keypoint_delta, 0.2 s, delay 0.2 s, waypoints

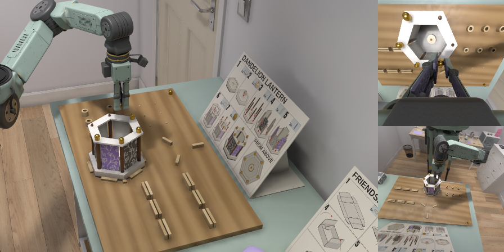R -163 837 1283, 1 100 0, -36 0 93, 14. Base. Camera 1054, 3 58 81, 100 -5 0

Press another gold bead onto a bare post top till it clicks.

R464528521496501503499501495 B500500500
